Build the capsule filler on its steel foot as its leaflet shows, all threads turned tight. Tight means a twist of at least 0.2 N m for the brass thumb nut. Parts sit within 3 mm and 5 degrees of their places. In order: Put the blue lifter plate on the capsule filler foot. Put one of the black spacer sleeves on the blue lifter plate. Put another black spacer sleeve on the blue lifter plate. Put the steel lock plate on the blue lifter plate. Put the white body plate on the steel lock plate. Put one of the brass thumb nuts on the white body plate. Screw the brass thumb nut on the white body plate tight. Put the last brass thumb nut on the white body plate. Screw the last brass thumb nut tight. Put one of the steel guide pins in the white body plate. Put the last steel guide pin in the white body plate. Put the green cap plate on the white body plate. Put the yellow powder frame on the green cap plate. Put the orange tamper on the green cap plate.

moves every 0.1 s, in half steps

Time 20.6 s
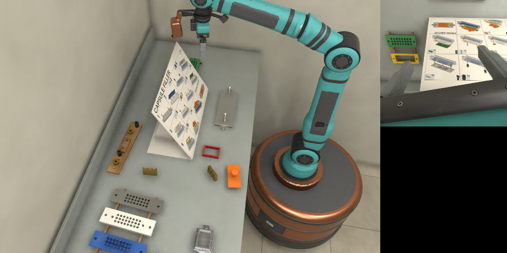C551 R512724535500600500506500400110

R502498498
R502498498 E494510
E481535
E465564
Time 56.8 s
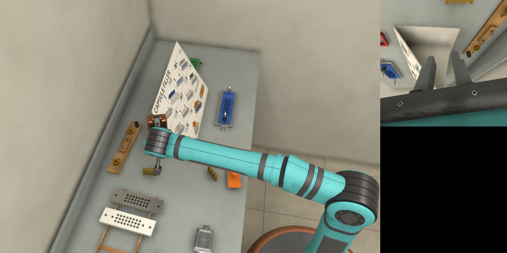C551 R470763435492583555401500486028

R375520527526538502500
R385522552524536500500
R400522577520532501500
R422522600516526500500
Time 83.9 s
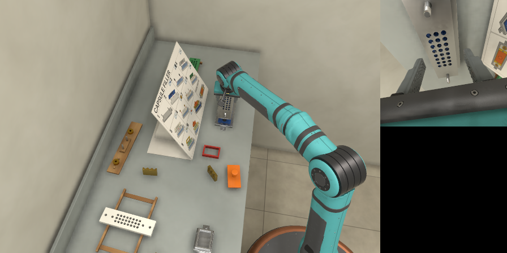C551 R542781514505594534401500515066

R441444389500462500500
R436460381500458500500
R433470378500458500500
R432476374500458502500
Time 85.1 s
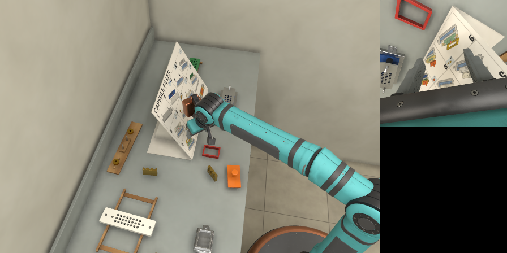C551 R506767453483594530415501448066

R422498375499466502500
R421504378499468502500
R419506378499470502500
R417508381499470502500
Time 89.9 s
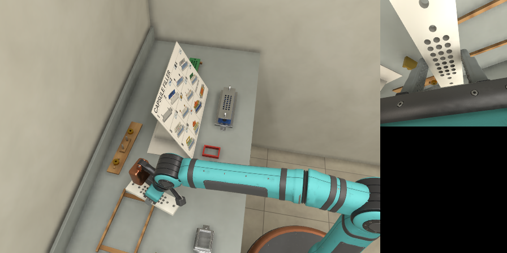C551 R472771392470594517449499414056

R627482580502540499500
R626484584502540499500
R623488590502542499500
R622490593502542499500
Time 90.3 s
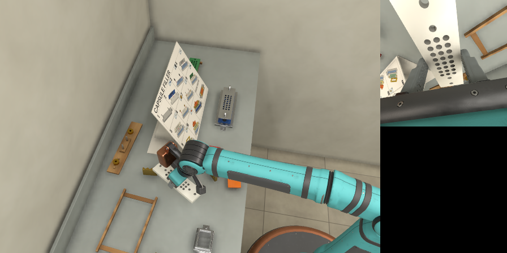C551 R490769404474594522433499426056

R617494599501544499500
R612496603501546499500
R604502610501548498500
R597506615501550498500
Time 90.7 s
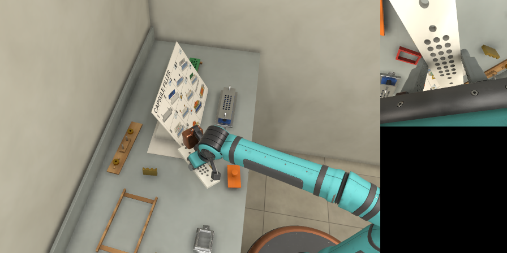C551 R511768423482594529415499448056

R588510624501548498500
R580510629501546498500
R570508635501542498500
R564506637501538498500
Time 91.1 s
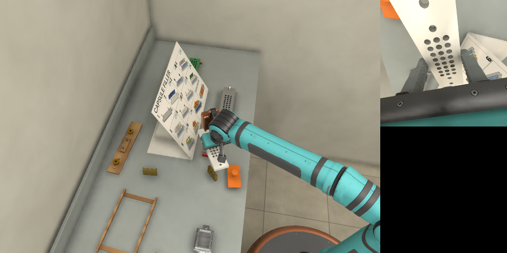C551 R524770444490594532404500472056

R557504641502536499500
R551502643502532500500
R545500644502530500500
R541498645502528500500
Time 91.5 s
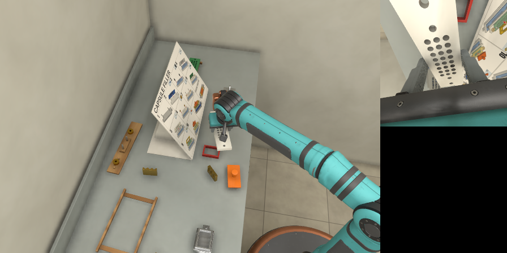C551 R532771464496594533401500489056

R537498644502524498500
R535496646502522498500
R532498646502522498500
R532502646500522500500
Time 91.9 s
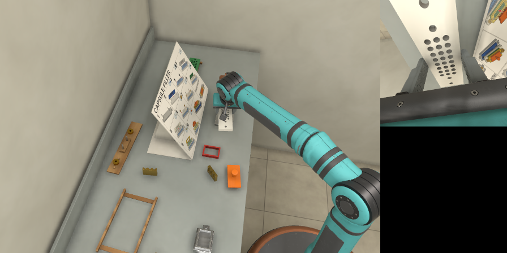C551 R538771488501594533400500503056

R531510643500524500500
R529520632500522500500
R522530604502516500500
R515536571
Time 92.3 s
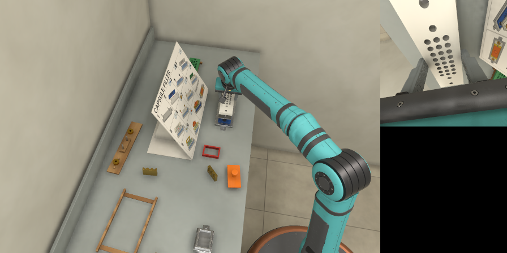C551 R543774513506595532401500517056

R508528535
hold
R503502504
hold
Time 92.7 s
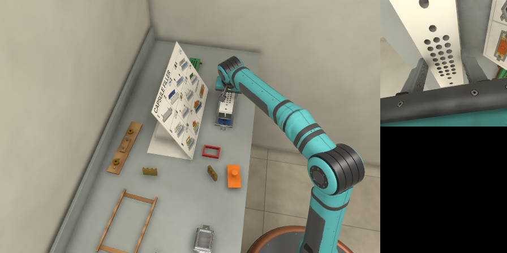C551 R543778517506594533402500518056

hold
hold
R502498498
R502502498
R502506498
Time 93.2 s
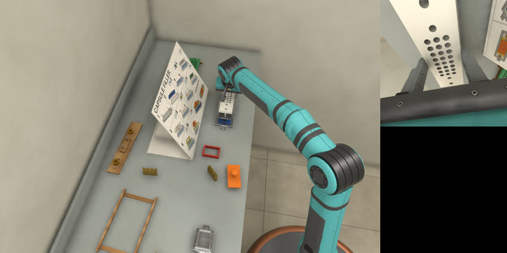C551 R543778518506594533402500518056

R502508498
R502510498
R502510498
R502512498
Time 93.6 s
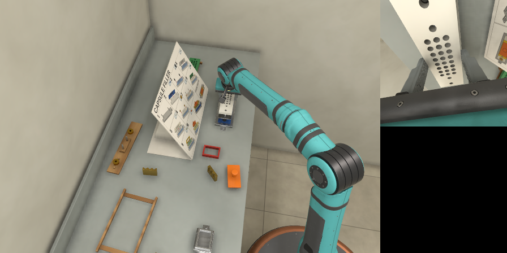C551 R543780518506594533402500518056

R502510500
R502510502
R502508502
R500506500
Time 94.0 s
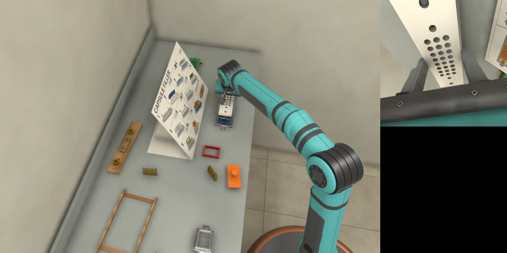C551 R543782518506594533402500518056

R500502498
R501500496
R503498495
R505498495
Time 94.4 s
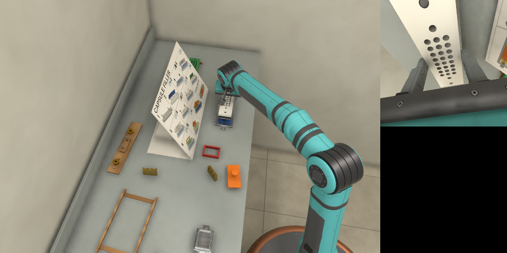C551 R543783518506594533402500518056

R506498499
R504496501
R502496502
R500496500
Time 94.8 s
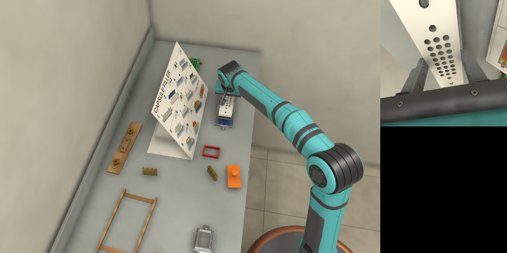C551 R544783518506594533402500518056

R498498498
R500502498
R502506498
R504510497
